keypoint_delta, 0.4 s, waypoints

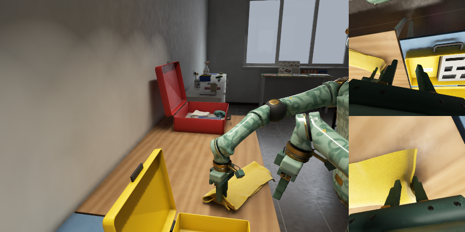R 180 580 953, 3 100 4, -63 5 -78, 28. L 302 417 714, -22 96 16, -56 1 -83, 43. Base. Camera 621, 0 26 97, 100 1 0

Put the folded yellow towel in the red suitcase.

R490477489504499505498501497 L500500500 B500500500
